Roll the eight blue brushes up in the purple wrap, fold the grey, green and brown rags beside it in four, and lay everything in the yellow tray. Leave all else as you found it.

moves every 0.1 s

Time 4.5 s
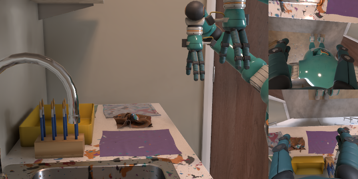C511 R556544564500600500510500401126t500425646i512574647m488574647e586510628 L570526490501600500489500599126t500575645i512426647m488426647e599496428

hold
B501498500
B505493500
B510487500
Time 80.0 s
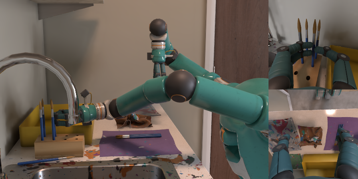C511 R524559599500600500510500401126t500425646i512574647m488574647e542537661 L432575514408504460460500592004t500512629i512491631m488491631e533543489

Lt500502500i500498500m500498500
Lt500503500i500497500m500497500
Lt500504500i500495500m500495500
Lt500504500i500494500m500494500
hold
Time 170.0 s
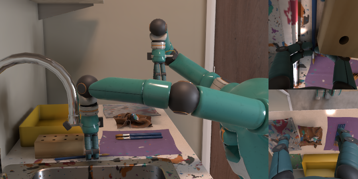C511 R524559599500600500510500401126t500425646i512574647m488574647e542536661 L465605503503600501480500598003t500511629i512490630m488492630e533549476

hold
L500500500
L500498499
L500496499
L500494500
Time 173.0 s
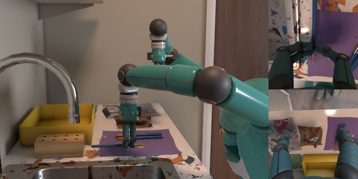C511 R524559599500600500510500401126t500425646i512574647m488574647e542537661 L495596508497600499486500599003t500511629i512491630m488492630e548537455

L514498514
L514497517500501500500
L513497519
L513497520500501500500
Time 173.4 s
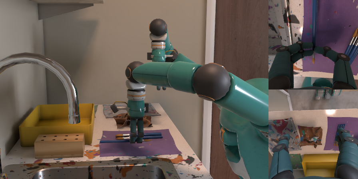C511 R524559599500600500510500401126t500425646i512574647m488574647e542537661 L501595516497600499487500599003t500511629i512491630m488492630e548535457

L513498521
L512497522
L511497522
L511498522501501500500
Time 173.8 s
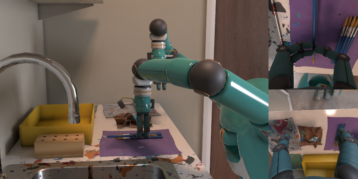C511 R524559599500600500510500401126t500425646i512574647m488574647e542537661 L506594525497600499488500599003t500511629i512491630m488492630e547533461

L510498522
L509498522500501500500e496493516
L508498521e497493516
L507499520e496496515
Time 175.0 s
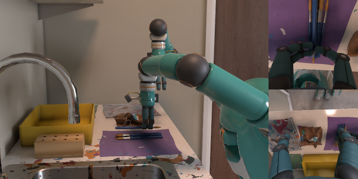C511 R524559599500600500510500401126t500425646i512574647m488574647e542536661 L510595550497600499489500599003t500511629i512491630m488492630e540531481

L500504506
L500506502
L500507500
L500507500
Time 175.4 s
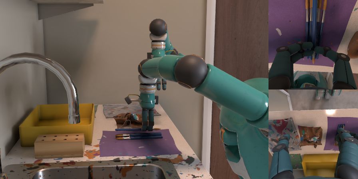C511 R524559599500600500510500401126t500425646i512574647m488574647e542536661 L510597551497600499489500599003t500511629i512491630m488492630e540532482

hold
hold
hold
L500502500
L500504500500500499500
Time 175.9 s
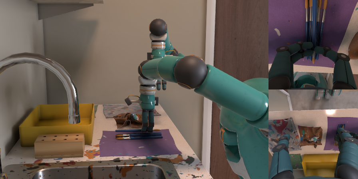C511 R524559599500600500510500401126t500425646i512574647m488574647e542536661 L510598551497600500489500599003t500511629i512491630m488492630e539532482

L500505500
L500505500m500501500
Lt500499500i500501500
Lt500501500i500499500m500499500
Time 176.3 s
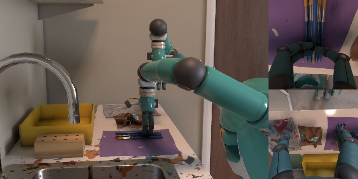C511 R524559599500600500510500401126t500425646i512574647m488574647e542536661 L510600551498600500489500599003t500511629i512491630m488492631e539533482

Lt500502500i500497500m500498500
Lt500504500i500496500m500496500
Lt500506500i500493500m500491500
Lt500505500
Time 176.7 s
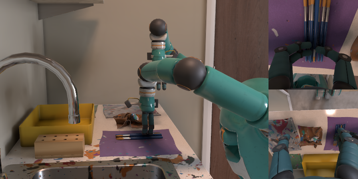C511 R524559599500600500510500401126t500425646i512574647m488574647e542536661 L510600551498600500489500599011t500515629i512487630m488488630e539533482

hold
hold
hold
hold
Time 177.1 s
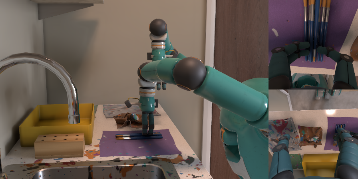C511 R524559599500600500510500401126t500425646i512574647m488574647e542536661 L510600551498600500489500599018t500518629i512483630m488483630e539533482

hold
hold
hold
L500499500t500504500i500496500m500496500
L499495499t500506500i500494500m500494500
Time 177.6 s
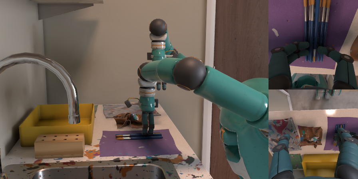C511 R524559599500600500510500401126t500425646i512574647m488574647e542536661 L510600551498600499489500599022t500520629i512481630m488481631e539533482

L498491499
L498487499e504493501
L497484499e504492502
L497482499e504493501
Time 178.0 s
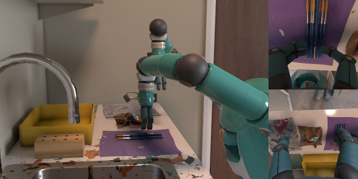C511 R524559599500600500510500401126t500425646i512574647m488574647e542537661 L509593550498600500489500599030t500524629i512477630m488477631e540531483

L497483499e503494501
L497486499e503495501
L498489499
L499494499
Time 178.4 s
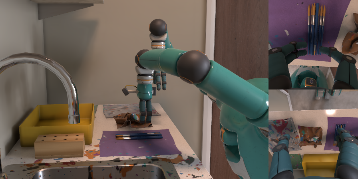C511 R524559599500600500510500401126t500425646i512574647m488574647e542537661 L508588550498600500489500599030t500524629i512477630m488477631e541529483

hold
L500500500
hold
R500499500 L500500500
R501494500e502494500 L500494500e495506498
R501485500500500501500e503485500 L501485500e491507497
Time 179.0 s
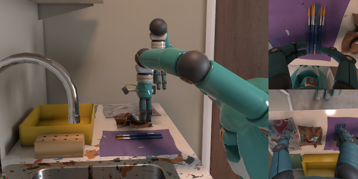C511 R525558599500600500510500401126t500425646i512574647m488574647e542536661 L508586550498600499489500599030t500524629i512477630m488477631e541529483

R501478500e504478500 L501477500e492502498
R501475500e503477499 L500474500500500501500e495497500
R500475500e502478498 L500476500e496496501
R499479500e502479499 L500480500e497495502
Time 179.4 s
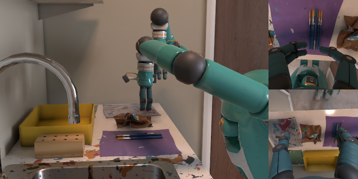C511 R525547599499600500510500401126t500425646i512574647m488574647e544526660 L508575550497600499489500599030t500524629i512477630m488477631e538529482

R499487499e503482501 L499488500500500499500e497497502
R498497500500500499500e502492501 L499498500e495505501
R498502500 L499503500500500499500
hold
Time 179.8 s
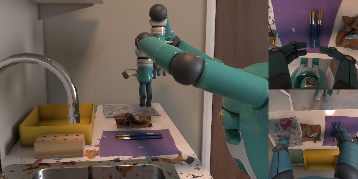C511 R524545599501600500510500401126t500425646i512574647m488574647e544521661 L508573550498600499489500599030t500524629i512477630m488477631e537530483

hold
hold
Lt500500501i500500501
Lt500505507i500494507m500494506
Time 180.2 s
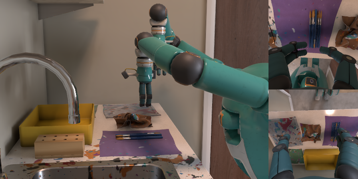C511 R524544598500600500510500401126t500425646i512574647m488574647e544521660 L508573550498600500489500599031t500524629i512477630m488477631e537530483

Lt500519514i500478515m500479515
Lt500535516i500461516m500461516
Lt500539509i500458508m500458508
Lt500527503m500472501
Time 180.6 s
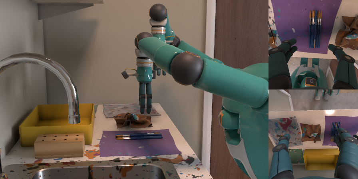C511 R524544599500600500510500401126t500425646i512574647m488574647e544521660 L508573550498600500489500599102t500558647i512439648m488439648e537530483

Lt500517498i500487498m500487498
hold
Lt500504499m500498500
R499500500t500504500i500496500m500496500 Lt500496500i500504500m500505500
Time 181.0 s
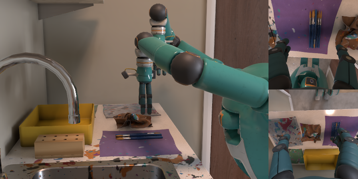C511 R524544599500600500510500401126t500425646i512574647m488574647e544521660 L508573550498600500489500599126t500575645i512427646m488426646e537530483

R494502500500499500500t500512500i500488500m500488500e501498500 L503500500500501500500t500487500i500512500m500513500
R488505500500498500500i500489500m500489500e502496500 L506500500500502500500i500512500
R483506500500497500500t500510499i500490499m500490499e501495498 L507500499500503499500t500491500i500511500m500511500
R479507499500496500500t500507499i500490499m500490499e500496497 L508500499500504499500t500494500i500511500m500512500
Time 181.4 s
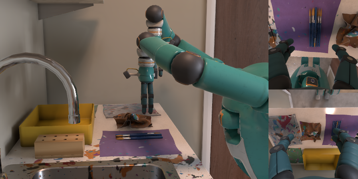C511 R520546599500600500513500401106t500438646i512561647m488561647e545520660 L510573550498600500492500600105t500561646i512440647m488440647e537529482

R475508499500496500500t500506500i500489500m500489500e499495495 L510500499500504499500t500495500i500511500m500512500
R473509500500495501500t500506500i500488500m500488500e497497494 L511500499500504500500t500495500i500511500m500511500
R473510500500495501500t500507500i500487500m500487500 L511500499500505500500t500493500i500511500m500512500
R472511499500495501500t500508500i500488500m500488500 L512501499500505499500t500492500i500512500m500512500
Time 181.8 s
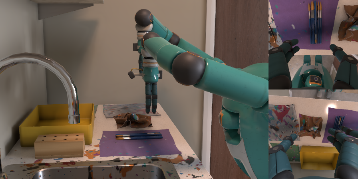C511 R508550598500600500520500402083t500446645i512546647m488546647e543519657 L515573549499600500499500600084t500555646i512453647m488455647e537529480

R472511499500494501500t500508500i500488500m500488500 L512500499500505499500t500491500i500512500m500512500
R473510499500494500500t500508500i500488500m500488500 L511501499500506499500t500491500i500512500m500512500
R475510499500495500500t500509500i500488500m500488500 L510501499500506499500t500491500i500512500m500512500
R478510498500494501500t500509500i500495500m500495500 L509501500500506500500t500491500i500505500m500505500
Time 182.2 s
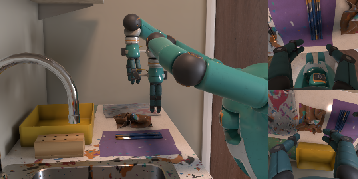C511 R496554598501600500528500404059t500456646i512532647m488532647e538522653 L520573549500600500507500600058t500544646i512468647m488469647e538530479

R482510495500493501500t500511500i500495500m500495500 L508501502500507500500t500489500i500506500m500505500
R485510492500492501500t500512500i500496500m500496500 L507501505500508500500t500488500
R487511490500492500500t500508500i500499500m500499500e493502490 L507503507500509500500t500499499i500502499
R488511488500491500500t500507499i500493499m500493499 L506503508500510500500t500496499i500505499m500504499
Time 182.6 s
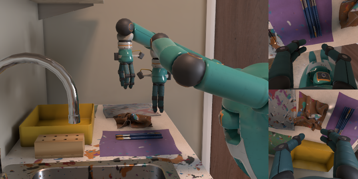C511 R489559595500600500539500408042t500469646i512527647m488527647e534524648 L523574551500600500519500598042t500532646i512473647m488474647e537530480

R488511485500490501500t500503500i500499500m500499500 L506503508500510499500t500495500i500501500m500501500
R488511485500490500500t500507499i500495499m500495499 L506504509500511500500t500496500i500501500m500502500
R488511484500489500500t500501500i500501500m500501500 L506504510500511500500t500495499i500503499m500503499
R489511483500489501500 L506504510500511500500t500498500i500499500m500499500
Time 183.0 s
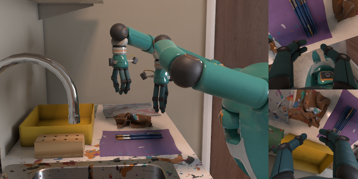C511 R484564588500600500553500415032t500474645i512524646m488524646e530527642 L526575555500600500535500594036t500528645i512475646m488476646e536531483

R490511483500490501500 L505504510500511500500
R490511483499490500500 L505505511500511500500
R490511482499490500500 L505505511500510500500
R491511483500491500500 L504505510500510500500
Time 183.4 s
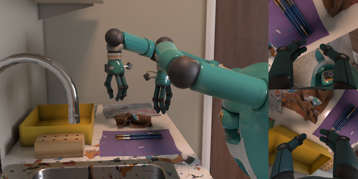C511 R479569580500600500566500425035t500473645i512525646m488525646e526529635 L528578560500600500550500587036t500527646i512474646m488475646e535533487

R492512484500492500500 L504505510501509500500
R493512485500493500500 L503505510501508500500
R494512486500494501500 L503505509500507500500
R495512488500495501500e496503489 L502506508500505500500
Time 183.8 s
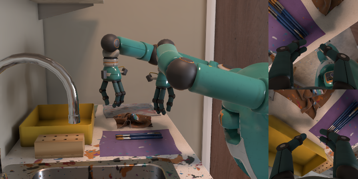C511 R476574574500600500574500433035t500473645i512525646m488525646e523532628 L529580564500600500561500580036t500527646i512474646m488475646e534535491

R497514490500497500500e498503493 L501508507500503500500
R498515492 L500509505
R499516493 L499510505
R500517493 L500512505
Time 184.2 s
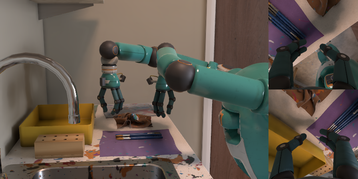C511 R475580570500600500576500435035t500473645i512525646m488525646e522535625 L529584566500600500563500578036t500527646i512474646m488475646e534537493

R500517493 L500512505
R500517494 L499512505
R500516495 L499511505
R499514495 L500510504
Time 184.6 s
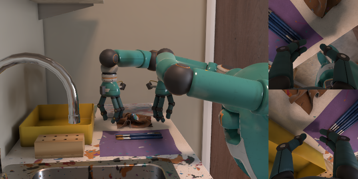C511 R475588567500600500576500434035t500473645i512525646m488525646e521538624 L529589569500600500563500578036t500527646i512474646m488475646e533540495

R499512496 L500509504
R500510497 L500507503
R500505498 L500504501
R500501499 L500501500
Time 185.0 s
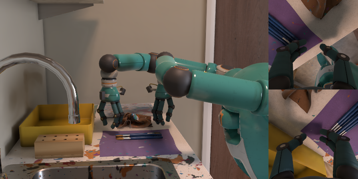C511 R475592566500600500576500435035t500473645i512525646m488525646e520540623 L529592570500600500563500578036t500527646i512474646m488475646e533541496

hold
hold
R499503501 L499503500
R498507501 L499508499
R497510502 L499511499
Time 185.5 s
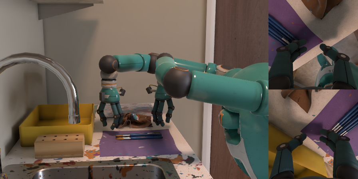C511 R474593566500600500576500434035t500473645i512525646m488525646e520541624 L529593570500600500563500578036t500527646i512474646m488475646e532542496

R497512502 L499512499
R498511502 L500511500
R498508501 L500509500
R499504501 L500505499
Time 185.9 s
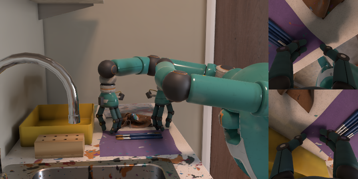C511 R473598567500600500576500434035t500473645i512525646m488525646e520544624 L529598570500600500563500578036t500527646i512474646m488475646e532545495

hold
L499500500
R500500500
hold
